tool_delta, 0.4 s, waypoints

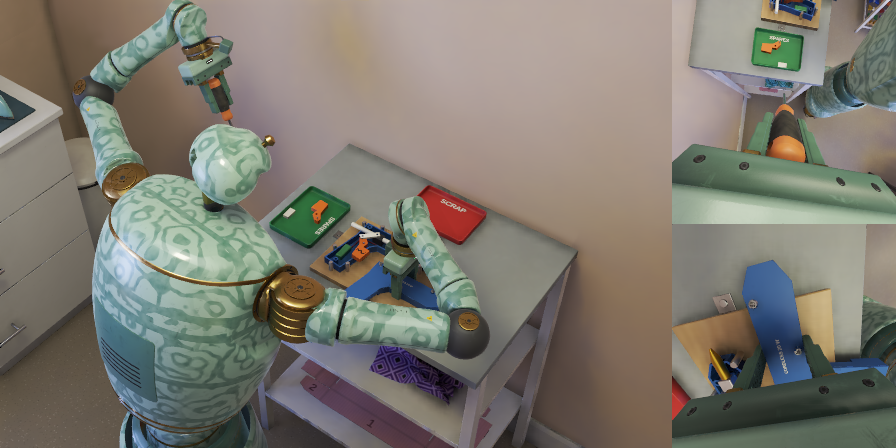R 144 1485 1314, 0 100 -1, -60 -1 -80, 49. L -269 1258 1672, 32 90 -28, -67 0 -74, 31. Base. Camera 1514, 0 70 71, 100 0 0

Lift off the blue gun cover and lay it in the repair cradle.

R500500501501499500519 L500500500500500500469 B500500500
